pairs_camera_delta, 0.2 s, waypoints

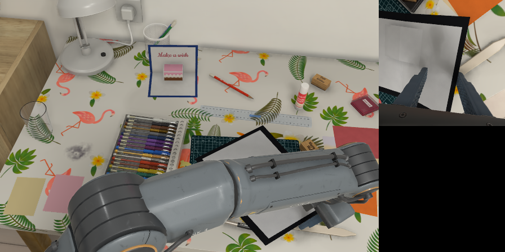R 245 195 955, -14 44 89, 50 81 -32, 60. Camera 1649, 0 -64 -77

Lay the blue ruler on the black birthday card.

position x=+1 y=-1 z=-1 rotation rx=+0.1 ry=+0.0 rz=+0.0 grip=+18
